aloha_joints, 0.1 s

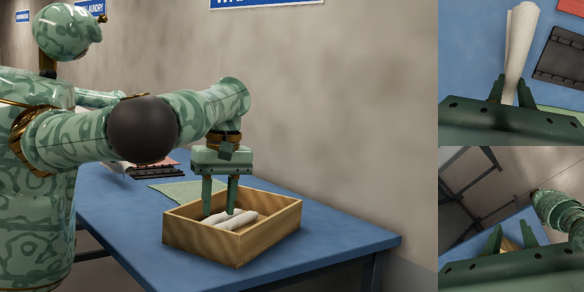R joints 139 69 -116 124 -110 112 -70, 401 -313 199, 0 0 -100, -100 8 0, 36. L joints 81 100 -78 97 122 -98 -52, 353 596 84, 1 0 -100, 98 19 1, 27. Torso joints 259. Base. Camera 72 -1122 496, 36 91 -20, 93 -36 6
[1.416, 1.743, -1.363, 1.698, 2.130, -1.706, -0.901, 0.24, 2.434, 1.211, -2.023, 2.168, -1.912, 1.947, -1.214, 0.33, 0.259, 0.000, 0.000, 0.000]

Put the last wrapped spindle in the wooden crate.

[1.421, 1.711, -1.278, 1.797, 2.187, -1.831, -0.799, 0.00, 2.433, 1.213, -2.023, 2.168, -1.913, 1.946, -1.215, 0.33, 0.259, 0.000, 0.000, 0.000]
